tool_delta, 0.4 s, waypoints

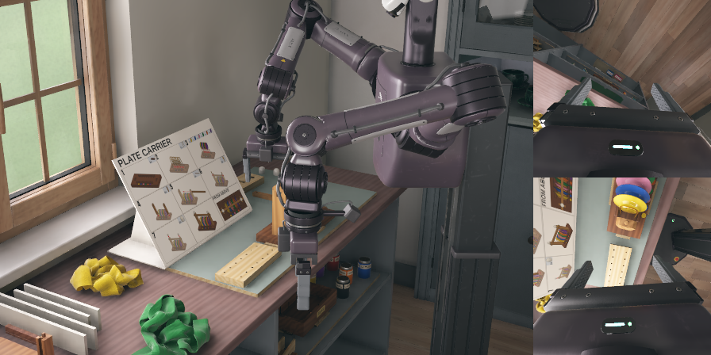R 12 738 1886, 3 99 17, 98 0 -21, 110. L 68 688 1217, 0 100 0, -1 0 -100, 110. Base. Camera 973, 0 36 93, 100 0 0

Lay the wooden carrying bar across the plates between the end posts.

R531489504499498517460 L500500500500500500500 B500500500
